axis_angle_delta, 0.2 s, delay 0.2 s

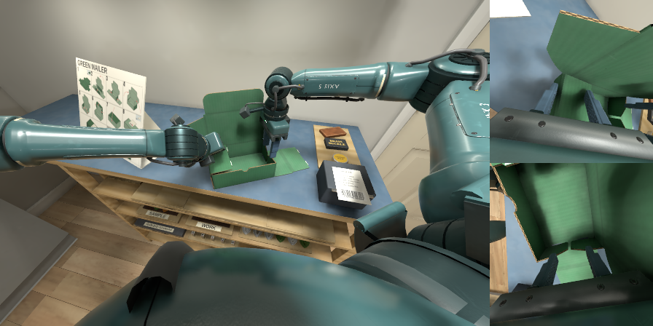R 461 -261 73, 1 1 -100, 99 -12 1, 53. L 506 -78 79, 61 -34 -71, -13 -93 33, 51. Base. Head -22 46. Camera 102 -29 431, 65 -26 -72, -37 -93 0

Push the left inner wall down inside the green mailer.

right position: 0.1 -0.2 -0.9; rotation: -0.30 0.90 -0.31 0.8; gripper: 5.3
left position: 0.2 -0.1 -0.8; rotation: 0.99 -0.10 -0.14 3.7; gripper: 4.8
base: 0.0 0.0 0.0
head: 0.1 -0.1
